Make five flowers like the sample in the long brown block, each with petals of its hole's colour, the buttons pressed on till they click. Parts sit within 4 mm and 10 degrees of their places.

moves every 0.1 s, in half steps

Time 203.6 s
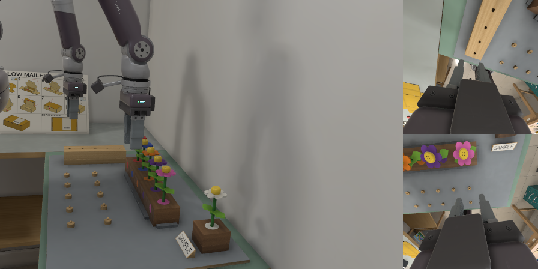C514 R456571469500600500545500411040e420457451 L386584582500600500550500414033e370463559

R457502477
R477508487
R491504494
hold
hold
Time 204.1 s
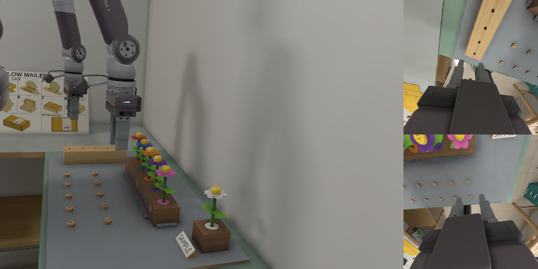C514 R450572466499600499545500411040e418455450 L386584582500600500550500414033e370463559

hold
hold
hold
hold
hold
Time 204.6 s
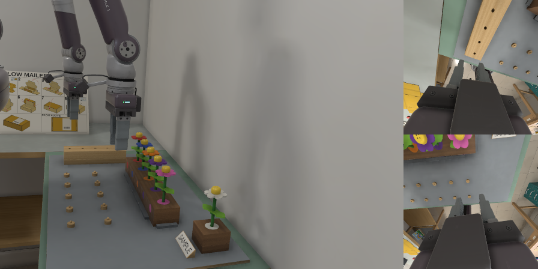C514 R450572466499600499545500411040e418455450 L386584582500600500550500414033e370463559

hold
hold
hold
hold
hold
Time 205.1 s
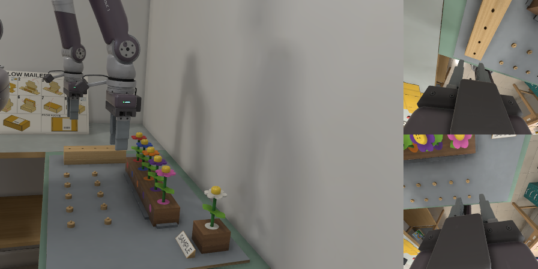C514 R450572466499600499545500411040e418455450 L386584582500600500550500414033e370463559

done
